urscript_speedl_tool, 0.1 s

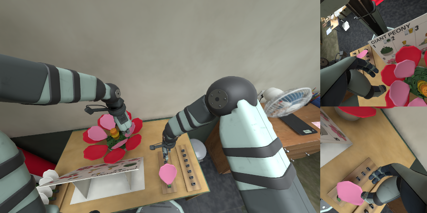R 33 615 222, 6 83 -55, -11 55 83, 31, tips 13 18 104, 20 61 105, 5 61 105, -9 34 56. L -181 428 291, -31 86 40, -58 -51 64, 31, tips 13 -18 104, 20 -61 106, 5 -61 105, -8 -34 55. Base. Camera 825, 0 71 71, 100 0 0

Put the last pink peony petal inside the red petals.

speedl(in_tool([-0.013, 0.013, 0.030, -0.04, -0.04, 0.03]), a=5) # right
rq_move(158) # right
set_thumb([0.000, 0.000, 0.000]) # right
set_index([0.000, 0.000, 0.000]) # right
set_middle([0.000, -0.011, 0.000]) # right
set_ring([0.000, 0.000, 0.000]) # right
speedl(in_tool([0.000, 0.000, 0.000, 0.00, 0.00, 0.00]), a=5) # left
rq_move(156) # left
set_thumb([0.000, 0.000, 0.000]) # left
set_index([0.000, 0.000, 0.000]) # left
set_middle([0.000, 0.000, 0.000]) # left
set_ring([0.000, 0.000, 0.000]) # left
set_base([0.000, 0.000, 0.00])
